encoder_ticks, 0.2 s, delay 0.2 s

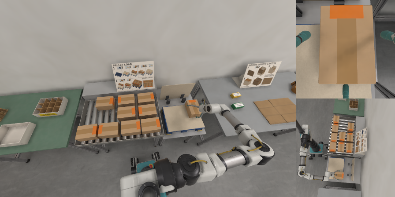R joints 72 95 -93 88 -86 40 -63, 492 -620 44, 46 -4 -89, -53 -81 -23, 157, tips 0 -85 199, 74 43 200, -74 43 199. Torso joints 349. Base. Head -12 57. Camera 77 -28 1066, 53 -11 -84, -21 -98 -1
2867,3133,994,3049,1070,2502,1335,157,0,-85,199,74,43,200,-74,43,199,349,0,0,2048,1912,2695

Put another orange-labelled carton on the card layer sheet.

2899,3149,1084,3126,1083,2633,1253,157,0,-85,199,74,43,200,-74,43,199,349,0,0,2048,1912,2695
